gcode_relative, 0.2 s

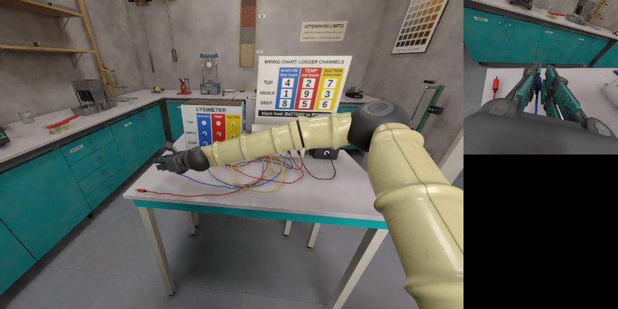R 737 366 944, 38 86 -35, 91 -41 0, 12. Base. Camera 141 9 1318, 88 9 -47, 10 -99 0

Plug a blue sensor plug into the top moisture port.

G91 G1 X22.3 Y-14.8 Z41.9 A0.0 B0.0 C-14.6 S0.0
